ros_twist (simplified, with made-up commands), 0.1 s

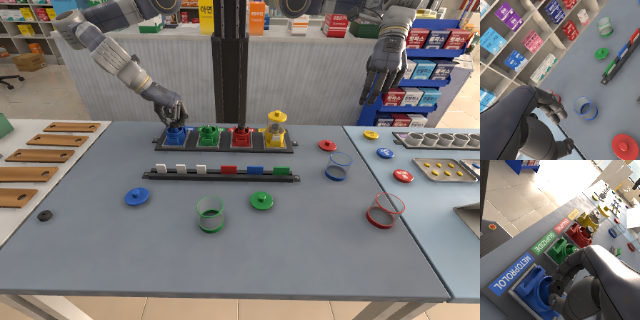R 355 -172 74, 0 -1 -100, -18 98 -1, 16, tips 15 32 123, 23 63 125, 5 63 124, -10 40 58, -21 40 53. L 424 373 203, 0 0 -100, -93 36 0, 29, tips 15 -25 125, 23 -69 126, 6 -69 125, -10 -40 66, -21 -39 60. Base. Camera 982 36 445, -77 1 -64, 0 100 2

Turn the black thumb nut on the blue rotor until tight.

right_twist: {linear: {x: -0.003, y: -0.005, z: -0.006}, angular: {x: -0.01, y: 0.02, z: -1.93}}
right_gripper: {position: 0.002}
right_thumb: {thumb_x: 0.000, thumb_y: 0.000, thumb_z: 0.000}
right_index: {index_x: 0.000, index_y: 0.000, index_z: 0.000}
right_middle: {middle_x: 0.000, middle_y: 0.000, middle_z: 0.000}
right_ring: {ring_x: 0.001, ring_y: 0.008, ring_z: -0.014}
right_little: {little_x: -0.002, little_y: 0.006, little_z: -0.009}
left_twist: {linear: {x: 0.000, y: 0.000, z: 0.000}, angular: {x: 0.00, y: 0.00, z: 0.00}}
left_gripper: {position: 0.029}
left_thumb: {thumb_x: 0.000, thumb_y: 0.000, thumb_z: 0.000}
left_index: {index_x: 0.000, index_y: 0.000, index_z: 0.000}
left_middle: {middle_x: 0.000, middle_y: 0.000, middle_z: 0.000}
left_ring: {ring_x: 0.000, ring_y: 0.000, ring_z: 0.000}
left_little: {little_x: 0.000, little_y: 0.000, little_z: 0.000}
cmd_vel: {linear: {x: 0.000, y: 0.000}, angular: {z: 0.00}}
